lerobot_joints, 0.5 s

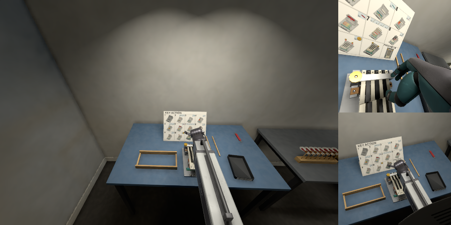R joints -1 87 56 -22 -64 46, 666 -40 138, -7 6 -100, 77 -63 -9, 36, tips 15 22 122, 24 73 123, 6 73 123, -9 32 78, -18 32 70. Torso joints 693. Base. Camera 42 174 872, 83 2 -56, 3 -100 0
{"j1.pos": -0.8, "j2.pos": 87.2, "j3.pos": 56.1, "j4.pos": -22.4, "j5.pos": -63.5, "j6.pos": 46.1, "grip.pos": 38, "thumb_x.pos": 15.4, "thumb_y.pos": 21.9, "thumb_z.pos": 122.1, "index_x.pos": 23.7, "index_y.pos": 72.6, "index_z.pos": 123.3, "middle_x.pos": 5.9, "middle_y.pos": 72.6, "middle_z.pos": 122.8, "ring_x.pos": -8.5, "ring_y.pos": 31.7, "ring_z.pos": 78.4, "little_x.pos": -17.9, "little_y.pos": 32.4, "little_z.pos": 70.3, "t1.pos": 693.1, "forward.pos": 0.0, "left.pos": 0.0, "turn_left.pos": 0.0}

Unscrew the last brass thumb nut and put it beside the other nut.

{"j1.pos": -9.3, "j2.pos": 87.6, "j3.pos": 154.9, "j4.pos": -31.4, "j5.pos": -94.7, "j6.pos": 101.5, "grip.pos": 38, "thumb_x.pos": 15.4, "thumb_y.pos": 21.5, "thumb_z.pos": 122.1, "index_x.pos": 23.7, "index_y.pos": 71.9, "index_z.pos": 123.1, "middle_x.pos": 5.9, "middle_y.pos": 72.7, "middle_z.pos": 122.8, "ring_x.pos": -8.8, "ring_y.pos": 31.4, "ring_z.pos": 77.5, "little_x.pos": -17.8, "little_y.pos": 32.5, "little_z.pos": 70.4, "t1.pos": 693.1, "forward.pos": 0.0, "left.pos": -0.1, "turn_left.pos": 0.0}
